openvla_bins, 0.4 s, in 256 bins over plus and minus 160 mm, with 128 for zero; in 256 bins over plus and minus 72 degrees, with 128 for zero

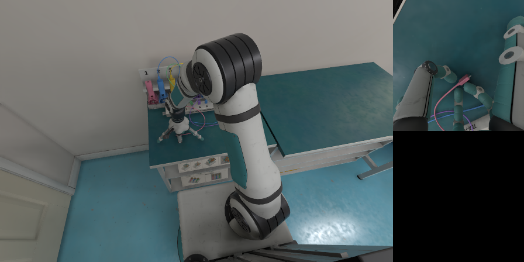R -86 25 884, 0 56 83, -5 -83 56, 22, tips 0 -19 132, 113 -37 129, 11 15 133, -11 15 132, -113 -37 129. Base. Head -10 56. Camera 756, 0 -56 -83

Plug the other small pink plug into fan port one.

128 135 125 128 128 128 35 128 128 128 128 128 128 128 128 128 128 128 128 128 128 128 128 128 128 128 128
